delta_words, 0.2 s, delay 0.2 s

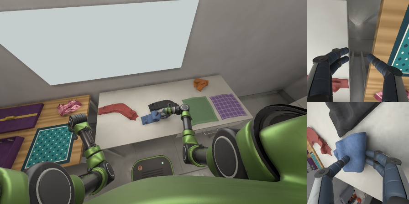R 55 869 416, -60 80 6, 79 60 -8, 37, tips 0 -28 145, 12 26 147, -12 26 147. L -522 818 244, 0 100 0, -99 0 -15, 42, tips 0 30 145, 12 -29 147, -12 -29 147. Base. Head -11 57. Camera 1701, 0 84 54, 100 0 0

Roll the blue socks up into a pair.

R left 3 down 1 away 1 close 11t500507500i500493500m500493500 L right 0 open 1t500500500i500500500m500500500 B500500500
